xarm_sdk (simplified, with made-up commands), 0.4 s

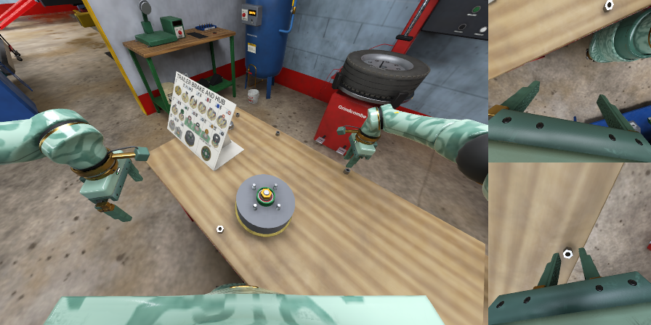R 573 -437 66, -1 -1 -100, 98 -19 -1, 35. L 344 302 190, 0 0 -100, -99 -16 0, 110. Base. Head 0 50. Camera 132 1 583, 64 0 -77, 0 -100 0
right.set_servo_cartesian([573.1, -437.0, 66.2, -179.7, 0.4, 79.0])
right.set_gripper_position(274)
left.set_servo_cartesian([344.2, 301.8, 189.7, 179.9, 0.1, -80.7])
left.set_gripper_position(849)
base.move(0.0, 0.0, 0.0)
head.move(-0.1, 50.0)

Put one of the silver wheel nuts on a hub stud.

right.set_servo_cartesian([561.6, -451.1, 62.6, -179.7, 0.4, 79.8])
left.set_servo_cartesian([343.7, 301.3, 190.1, 179.9, 0.1, -80.7])
base.move(-0.1, -0.2, 0.0)
